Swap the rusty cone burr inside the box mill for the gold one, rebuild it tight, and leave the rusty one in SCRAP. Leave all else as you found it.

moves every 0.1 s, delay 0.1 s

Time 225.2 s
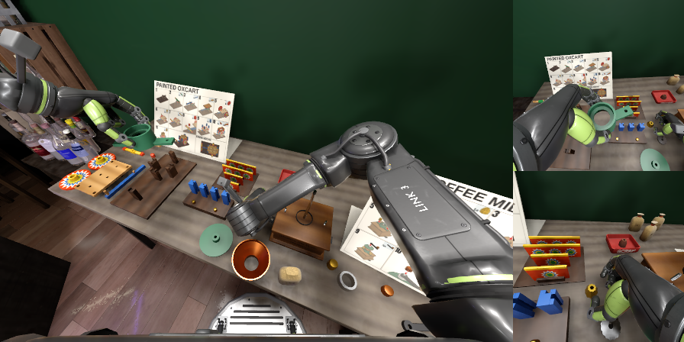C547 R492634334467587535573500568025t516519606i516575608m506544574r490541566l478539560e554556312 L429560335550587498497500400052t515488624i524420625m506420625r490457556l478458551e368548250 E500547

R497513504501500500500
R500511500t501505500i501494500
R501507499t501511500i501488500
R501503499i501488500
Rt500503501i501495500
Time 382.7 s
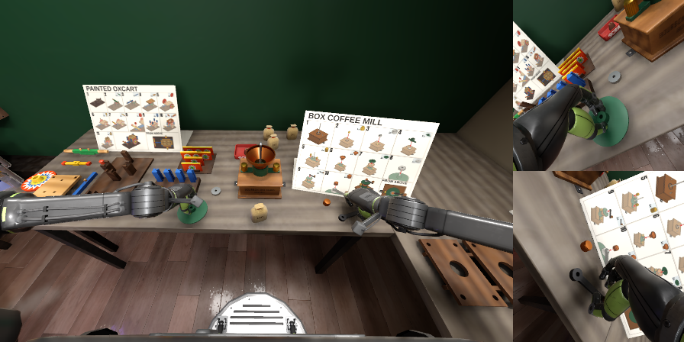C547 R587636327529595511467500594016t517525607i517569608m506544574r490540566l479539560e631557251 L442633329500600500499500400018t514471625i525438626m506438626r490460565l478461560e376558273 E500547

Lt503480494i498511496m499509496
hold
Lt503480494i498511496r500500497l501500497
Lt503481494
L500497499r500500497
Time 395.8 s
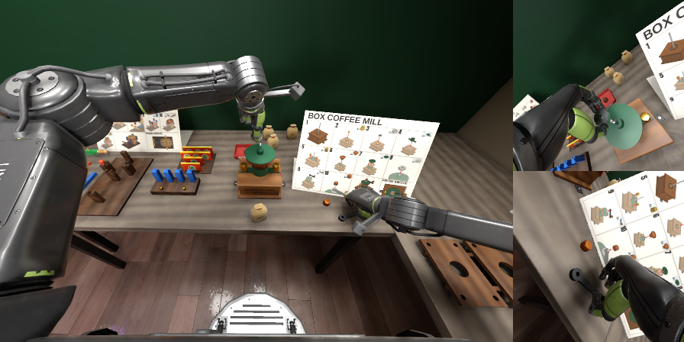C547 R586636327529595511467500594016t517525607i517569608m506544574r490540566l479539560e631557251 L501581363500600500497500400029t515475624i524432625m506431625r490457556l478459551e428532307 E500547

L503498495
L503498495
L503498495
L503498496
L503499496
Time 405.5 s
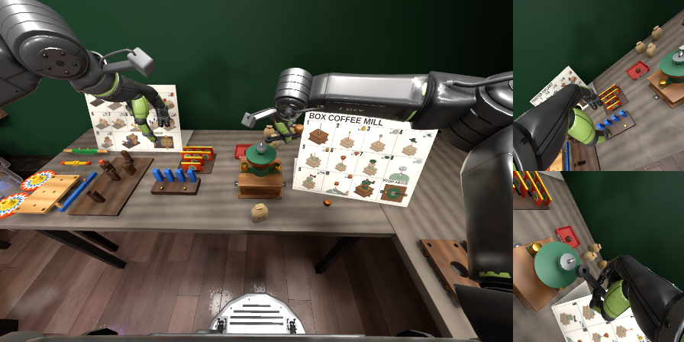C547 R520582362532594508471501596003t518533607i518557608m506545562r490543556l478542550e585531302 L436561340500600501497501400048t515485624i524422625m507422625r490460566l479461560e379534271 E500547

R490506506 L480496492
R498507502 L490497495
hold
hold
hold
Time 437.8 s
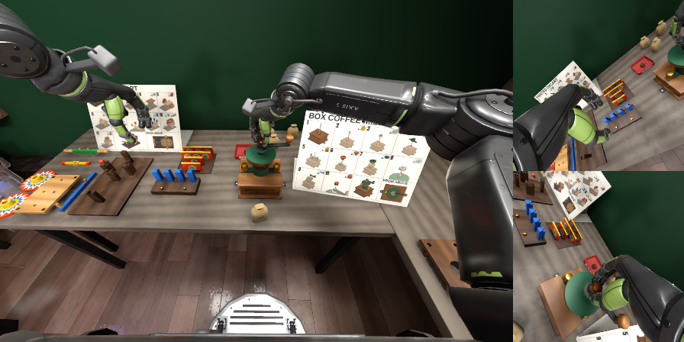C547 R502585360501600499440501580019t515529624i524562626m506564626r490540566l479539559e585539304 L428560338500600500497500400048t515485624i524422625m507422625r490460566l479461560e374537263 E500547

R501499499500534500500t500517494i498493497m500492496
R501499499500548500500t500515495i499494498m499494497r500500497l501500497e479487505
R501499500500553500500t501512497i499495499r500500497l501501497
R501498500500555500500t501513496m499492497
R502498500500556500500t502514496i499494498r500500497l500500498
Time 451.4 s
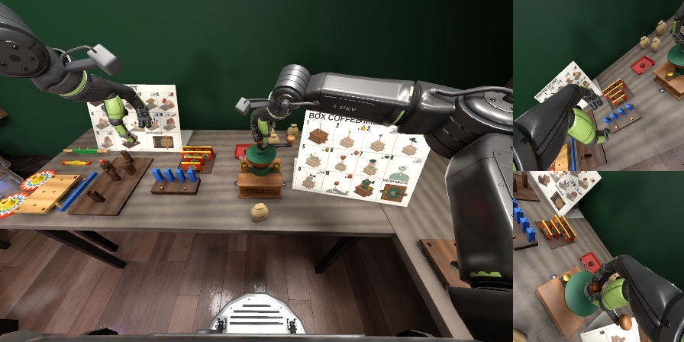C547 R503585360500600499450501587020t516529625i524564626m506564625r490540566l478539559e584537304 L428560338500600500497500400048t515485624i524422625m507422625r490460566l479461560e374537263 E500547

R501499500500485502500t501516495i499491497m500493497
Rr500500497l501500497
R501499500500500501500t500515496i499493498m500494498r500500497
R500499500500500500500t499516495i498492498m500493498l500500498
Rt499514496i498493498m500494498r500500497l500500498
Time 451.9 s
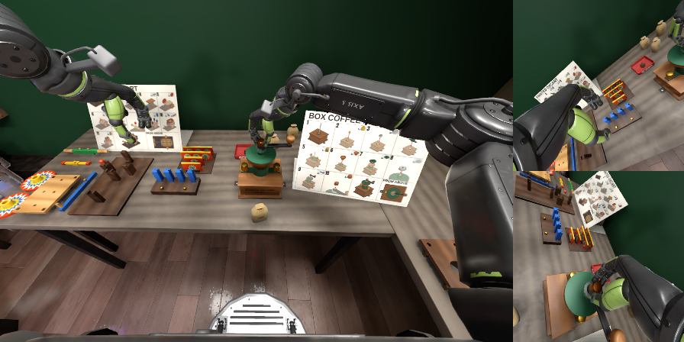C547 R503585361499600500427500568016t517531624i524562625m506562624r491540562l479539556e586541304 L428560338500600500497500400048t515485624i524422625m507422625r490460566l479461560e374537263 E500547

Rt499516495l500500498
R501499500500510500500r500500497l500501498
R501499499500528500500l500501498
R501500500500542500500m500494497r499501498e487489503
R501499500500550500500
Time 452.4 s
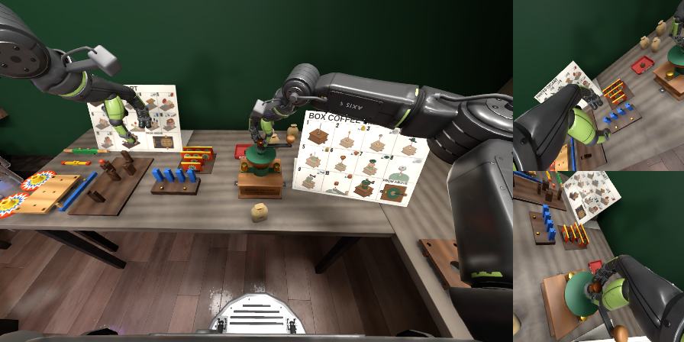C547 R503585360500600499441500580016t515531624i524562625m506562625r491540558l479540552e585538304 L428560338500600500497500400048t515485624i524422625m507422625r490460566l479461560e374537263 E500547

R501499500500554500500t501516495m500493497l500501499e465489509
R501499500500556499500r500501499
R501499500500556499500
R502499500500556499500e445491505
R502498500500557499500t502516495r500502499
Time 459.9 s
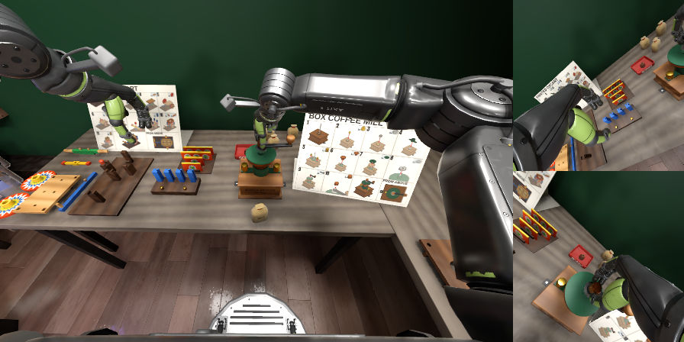C547 R503585360500600499478501598021t514529625i524564626m506565626r490540564l479539558e579535305 L428560338500600500497500400048t515485624i524422625m507422625r490460566l479461560e374537263 E500547

R501499500501459501500t500508498i499496499m500496499r500500499l500500499
R501499500500487501500t500515495i498493498m500493497r500500497l500500497
R501499500500521501500t500521493i498491497m500491496l501500497e494484499
R501499500500541501500r500500497
R501498500500548500500t500515495i499493498m500493497r500500497l501501497e473475503
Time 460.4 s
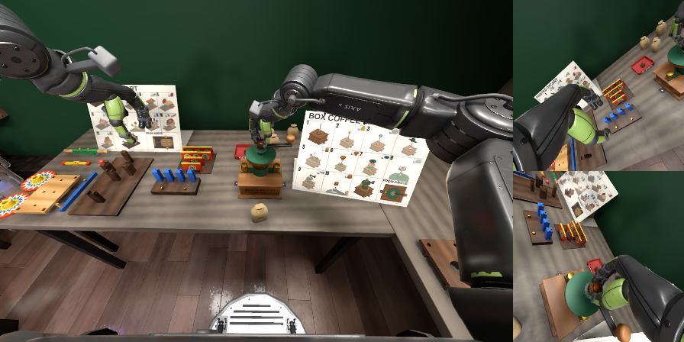C547 R502586360500600499451501587016t515531624i523561625m506563625r490540563l479539557e583535304 L428560338500600500497500400048t515485624i524422625m507422625r490460566l479461560e374537263 E500547

R501498501500551500500t501516495
R501498501500554500500t501514496i499494498r500500497
R502498500500556500500t502515495r500500497l500500498
R502498500500557499500t502518494i499494498m499492497l500500498
R502498499500557499500t502520494i499493498m499491497r500501497l500500498
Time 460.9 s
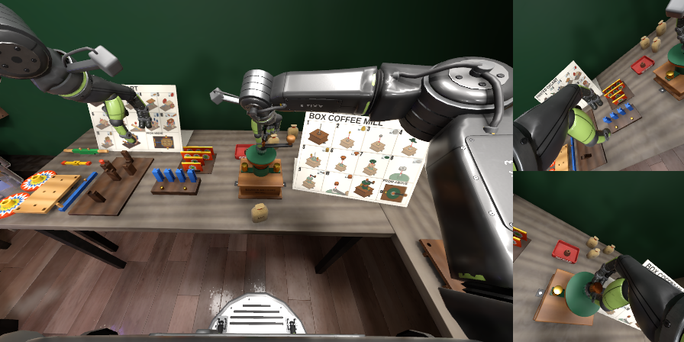C547 R503586361499600499537501593016t514531624i524561625m507563625r490540560l479540554e565528307 L428560338500600500497500400048t515485624i524422625m507422625r490460566l479461560e374537264 E500547

R502498499500557499500t502521493l500501498e445517503
R502498499500553500500
R502499498499547500500t503520493m499490496r499501499
R502498497499527499500t502511497i499496499m500494498r500501500
R502498497500494499500t501501500i500499500m500499500r500500501
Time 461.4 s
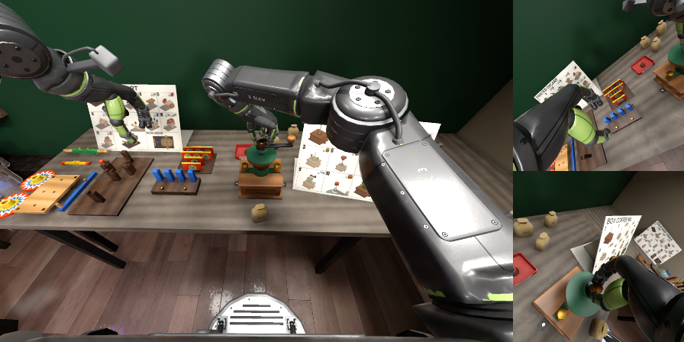C547 R503586361499600499598501518016t513531624i524560625m506564625r490541557l479541551e538536307 L429560338500600500497500400048t515485624i524422625m507422625r490460566l479461560e374537263 E500547

R502498497500467500500t500498500i500502500m500502500l500499501e533491504
R502498498500452501500t500496500i500504500m500504500r500499500
R501498499500450501500t498495500i500506500m500506500r500499502l500500502
R500499499500462501500t500496500i500506500m500504500r500498503l500500502
R500499499500475501500r500500506l501499505
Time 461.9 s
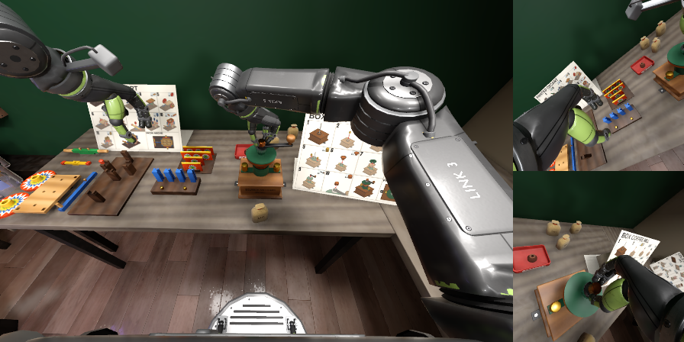C547 R503585361500600499575500566025t514527625i524565625m506568626r490540558l478540552e552532309 L429560338500600501497501400048t515485624i524422625m507422625r490460566l479461560e374537264 E500547

R500499499500480501500t501499500r500500505l500499503
R501499499500481501500t501500500r500500503l500500503e519504500
R501499498500482500500r500500502l500500502
R502500499500477500500r500500502
R501499499500463501500l500500502
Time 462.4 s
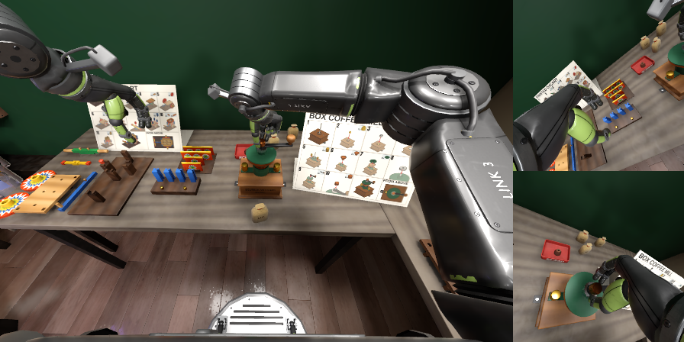C547 R503585360500600499543501591030t515524625i524569626m506569626r490540564l478539557e564531308 L428560338500600500497500400048t515485624i524422625m507422625r490460566l479461560e374537263 E500547

R501499499500451501500t500506500i500494500m500495500
R502499498500449501500
R502500498500450501500t500506500i500494500m500494500l501500501e531513493
R501499499500454501500
R501499500500458501500t500505498i499497499m500498499l501500500
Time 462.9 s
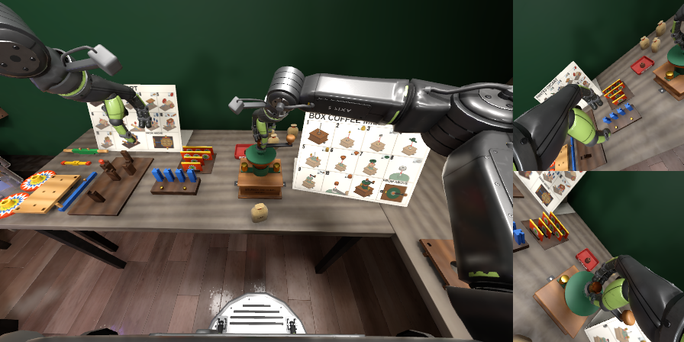C547 R503585360500600499461501592020t515529625i524564626m506565626r490540566l478539559e582536305 L428560338500600500497500400048t515485624i524422625m507422625r490460566l479461560e374537263 E500547

R501499500500472501500t501513496i498494498m500495498r500501498l500500497
R501499500501489501500t502520493i498491497m500492496r500500497
Rm500493497
Rt500520493i499490497m500493497r500500497l501500498
R500498499500501500500r500500497l501501498
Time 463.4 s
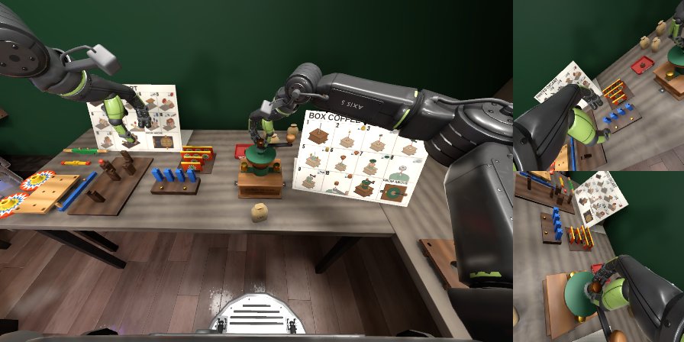C547 R503585361500600500427500568016t516531624i523562625m506562625r491540563l479539557e586541304 L428560338500600500497500400048t515485624i524422625m507422625r490460566l479461560e374537263 E500547

R500498499500515500500l501501498
R501499499500533500500r500500497l500500498
R501499499500545500500e484488504
R501498500500551500500t503519494i498492497r499501497l500500498
R501498501500554500500
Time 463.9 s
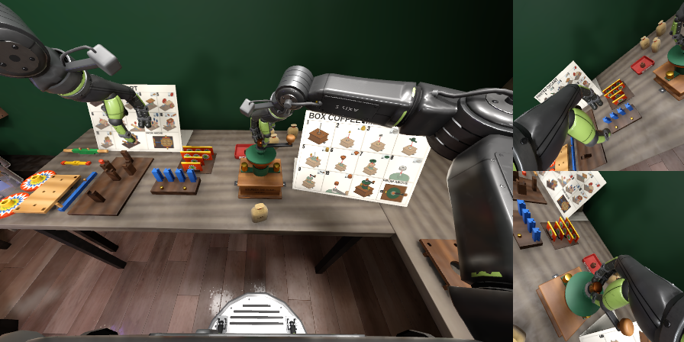C547 R503585360499600499460501592016t513532624i524561625m506563625r491540559l479540554e583537305 L428560338500600500497500400048t515485624i524422625m507422625r490460566l479461560e374537263 E500547

R502498500500556499500t507519494m499491496l500501498
R501499499500495500500
Rt511519494r500501499
hold
Rt506520493i498490497m500494498r500502499l500501499
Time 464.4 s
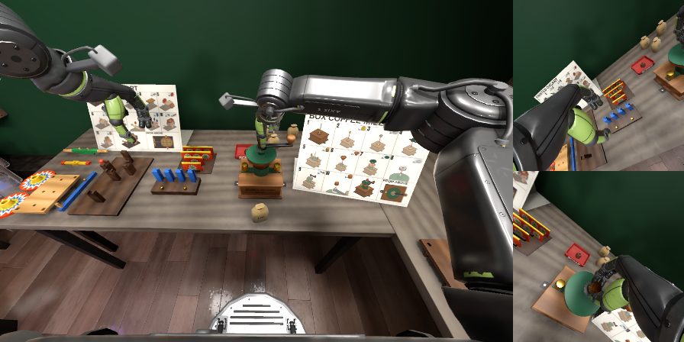C547 R503586360499600499496501600016t513531624i524562625m506561624r490541557l478541552e577535306 L428560338500600500497500400048t515485624i524422625m507422625r490460566l479461560e374537264 E500547

hold
hold
R499499499501506500500
R499499499501514499500
R499499499501518499500
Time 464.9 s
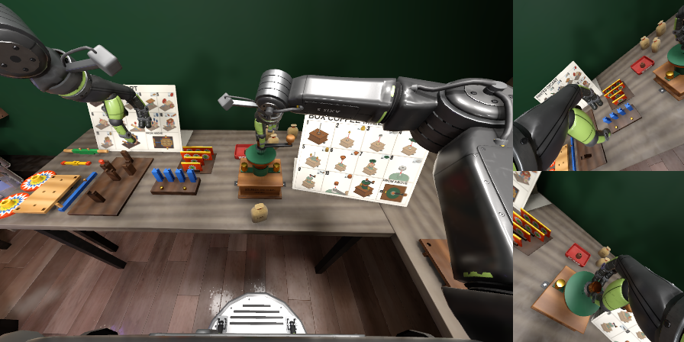C547 R503586360499600499499501600016t513531624i523562625m506561625r490543556l478542551e575534306 L428560338500600500497500400048t515485624i524422625m507422625r490460566l479461560e374537263 E500547

R499499500500518500500t508521493i498489497m500493497
R500499500500518500500
R500498499500519500500t512521493m500491496
R501499499500496500500
hold
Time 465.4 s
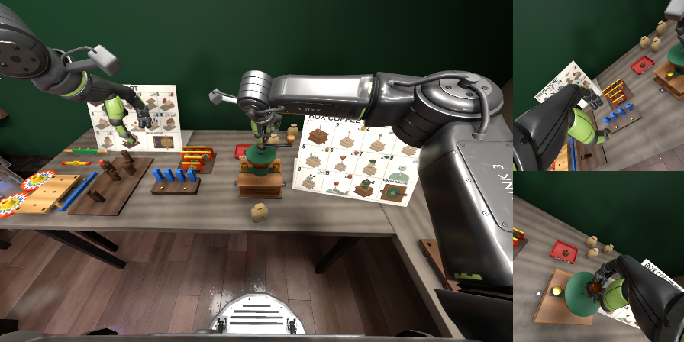C547 R502586360500600500532500595015t510532624i523561625m506562625r490543556l478542551e567533308 L428560338500600500497500400048t515485624i524422625m507422625r490460566l479461560e374537264 E500547

hold
hold
hold
Rt508515495i499493497m500495498
R500497499t502504499i500498499m500498499
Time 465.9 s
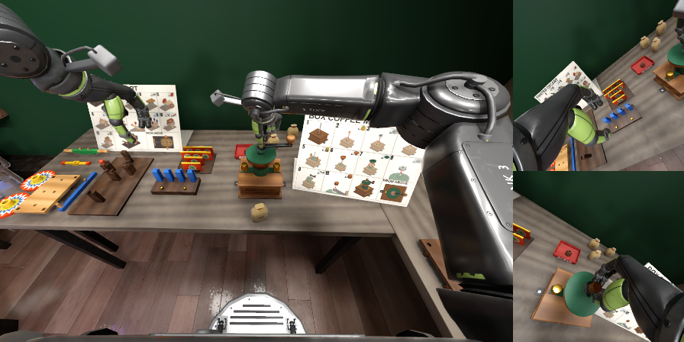C547 R503586360500600500522500598016t512531624i523562625m506562625r490543556l478542551e570533308 L428560338500600500497500400048t515485624i524422625m507422625r490460566l479461560e374537263 E500547

R500491499t500499500i500501500m500501500
R501483499t500497500i500503500m500503500
R506477496t501496500i499506500m500505500
R514476492500499500500t502493500i500509500m500508500r500498503l500499501
R526478487500497500500i500506500r500498506l501498505
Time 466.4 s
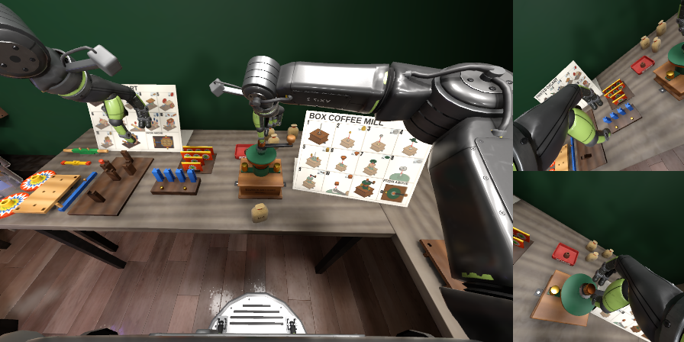C547 R504579359500600500521500598024t512527624i523566625m506566625r490543556l478542551e571530306 L428560338500600500497500400048t515485624i524422625m507422625r490460566l479461560e374537263 E500547

R537479482500497500500r500499504l500498504
R543483479499497500500t501499500r500500503l501499506
R545485477499497500500r500500502
R546487476499496500500l501500504
R546488476500496500500r500500502l500500502
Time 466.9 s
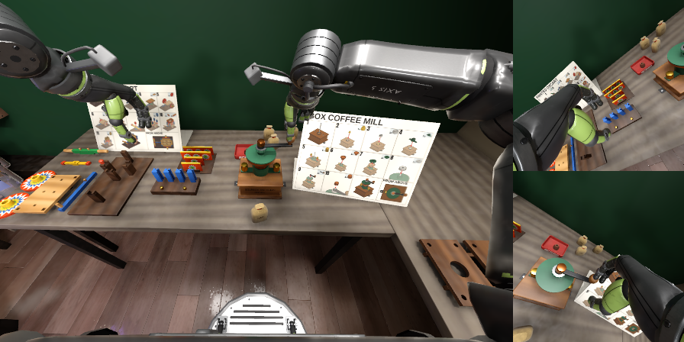C547 R525569350500600500516500599034t514522624i524571625m506571625r490541562l479539558e591526297 L428560338500600500497500400048t515485624i524422625m507422625r490460566l479461560e374537263 E500547

R547489476500497500500r500500502
R547490476499497500500r500500502
R547491476499497500500r500500502
R547492476499497500500
R547492476500496500500
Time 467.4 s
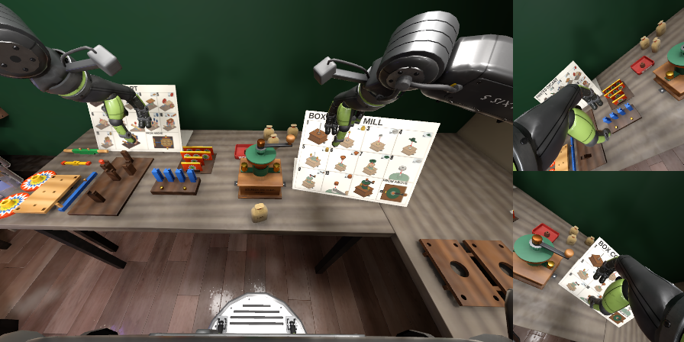C547 R550564337499600500509500600034t514522624i524571625m506571625r490541565l478539559e614531280 L428560338500600500497500400048t515485624i524422625m507422625r490460566l479461560e374537263 E500547

R546493477500496500500
R542493478499497500500
R537494481499498499500
R527496486500498499500
R517497490
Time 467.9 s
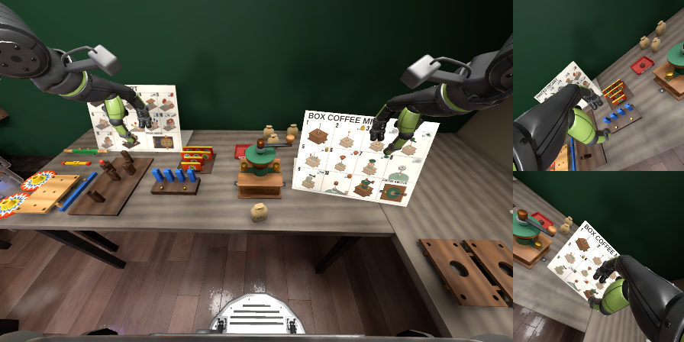C547 R573561326500600500503500600034t514522624i524571625m506571625r490541566l478539559e628540259 L428560338500600500497500400048t515485624i524422625m507422625r490460566l479461560e373537264 E500547

R508498495
hold
R500499499
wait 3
R499499499
hold
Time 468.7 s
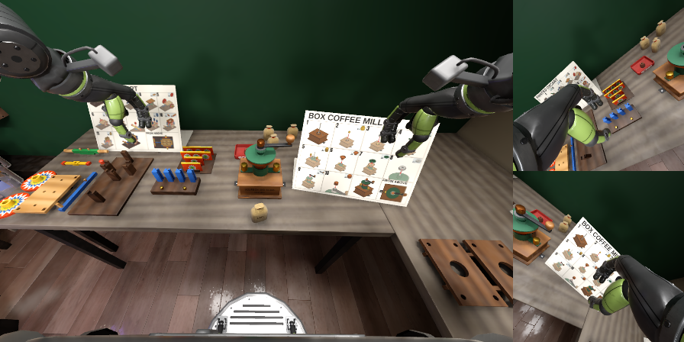C547 R576560324500600500503500600034t514522624i524571625m506571625r490541566l478539559e630542254 L428560338500600500497500400048t515485624i524422625m507422625r490460566l479461560e373537264 E500547

R499499499
hold
hold
hold
hold
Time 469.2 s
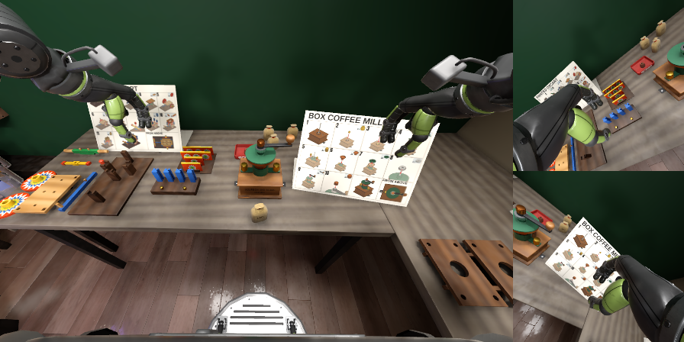C547 R576560324500600500503500600034t514522624i524571625m506571625r490541566l478539559e630542254 L428560338500600500497500400048t515485624i524422625m507422625r490460566l479461560e374537264 E500547

hold
hold
hold
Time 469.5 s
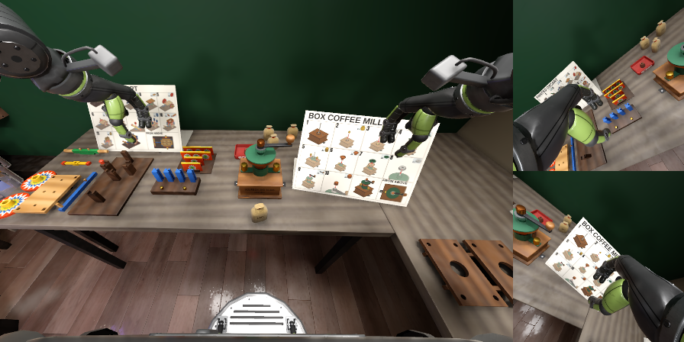C547 R576560324500600500503500600034t514522624i524571625m506571625r490541566l478539559e630542254 L428560338500600500497500400048t515485624i524422625m507422625r490460566l479461560e374537264 E500547

hold
hold
hold
hold
hold
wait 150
done
